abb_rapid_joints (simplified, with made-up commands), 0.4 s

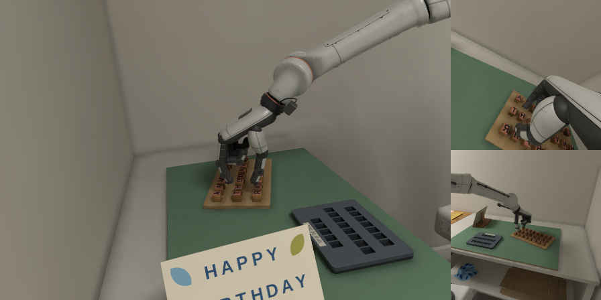R joints 28 14 102 -5 29 -11, 650 -280 75, 3 -2 -100, 90 -44 4, 25, tips 22 34 177, 21 99 178, 9 62 105, -14 57 94, -30 55 85. Torso joints 410. Base. Camera 890 456 431, -25 -91 -34, -95 30 -9
MoveAbsJ [27.6,13.9,101.7,-5.2,29.4,-11.0], v10, fine, tool0;
g_MoveTo 25.1;
Set_thumb [21.7,33.9,176.6];
Set_index [21.5,98.7,178.0];
Set_middle [8.8,61.9,105.4];
Set_ring [-14.1,57.1,93.6];
Set_little [-29.9,55.2,84.8];
Set_torso [409.8];
Set_base [0.0,0.0,0.0];

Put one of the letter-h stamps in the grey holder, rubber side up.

MoveAbsJ [28.2,15.5,100.8,-4.1,28.6,-12.0], v20, fine, tool0;
g_MoveTo 18.5;
Set_thumb [21.7,38.9,176.6];
Set_index [21.5,93.7,178.0];
Set_middle [8.7,62.0,105.8];
Set_ring [-14.2,57.5,93.8];
Set_little [-30.1,55.1,84.6];
Set_base [0.0,-0.1,0.0];
